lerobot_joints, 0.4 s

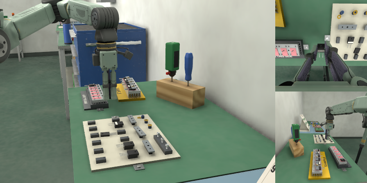R joints -59 106 85 128 75 83 -71, 596 -47 843, 1 0 -100, 3 -100 0, 19. Torso joints 596. Base. Camera 499 -941 1130, 20 93 -30, 98 -22 -1
{"j1.pos": -58.8, "j2.pos": 106.3, "j3.pos": 85.2, "j4.pos": 128.1, "j5.pos": 74.6, "j6.pos": 83.3, "j7.pos": -71.1, "grip.pos": 16, "t1.pos": 596.4, "forward.pos": 0.0, "left.pos": 0.0, "turn_left.pos": 0.0}

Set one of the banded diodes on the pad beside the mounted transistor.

{"j1.pos": -75.3, "j2.pos": 104.6, "j3.pos": 83.7, "j4.pos": 130.7, "j5.pos": 75.0, "j6.pos": 85.2, "j7.pos": -57.6, "grip.pos": 10, "t1.pos": 596.4, "forward.pos": 0.1, "left.pos": 0.0, "turn_left.pos": 0.0}
